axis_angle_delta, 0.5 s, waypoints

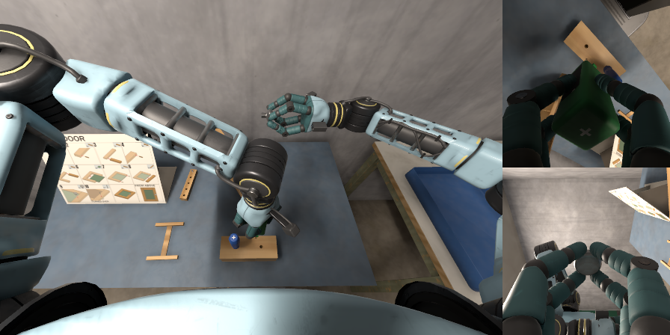R 489 -55 426, -1 100 1, 0 1 -100, 2, tips 19 -7 130, 19 11 130, -19 12 130, -19 -8 130. L 272 -17 284, -1 0 -100, -70 71 0, 18, tips 20 16 129, 19 -18 130, -19 -18 130, -19 18 130. Base. Head 0 55. Camera 126 -3 721, 57 0 -82, 0 -100 0

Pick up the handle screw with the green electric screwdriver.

right position: 0.0 0.1 0.0; rotation: -0.98 0.15 0.10 0.1; gripper: 0.0; thumb: -0.1 0.5 -0.2; index: 0.2 -1.1 -0.5; middle: 0.2 -1.0 -0.4; ring: 0.2 1.0 -0.5
left position: 12.4 11.6 12.1; rotation: 0.02 0.00 1.00 15.9; gripper: 0.3; thumb: -0.1 -2.5 -1.3; index: 0.0 3.8 -2.4; middle: 0.0 3.9 -2.5; ring: 0.0 -3.9 -2.5
base: 0.0 0.0 0.0
head: 0.2 0.0
